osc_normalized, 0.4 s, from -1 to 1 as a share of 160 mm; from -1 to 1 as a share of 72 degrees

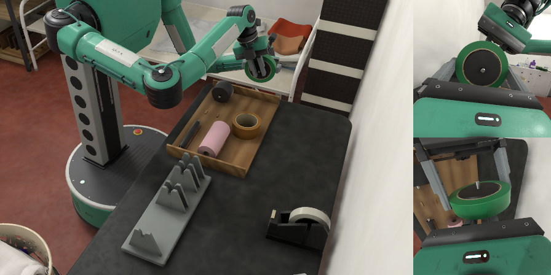R 595 98 212, 37 11 -92, 89 26 39, 19. L 585 128 214, 26 -90 35, -96 -28 0, 107. Camera 1030 -1030 992, -36 64 -67, 86 51 3

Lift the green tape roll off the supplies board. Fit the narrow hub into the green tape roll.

[-0.008, -0.006, 0.019, 0.000, 0.000, 0.000, 0.21, -0.003, -0.001, 0.004, 0.000, 0.000, 0.000, -0.76]
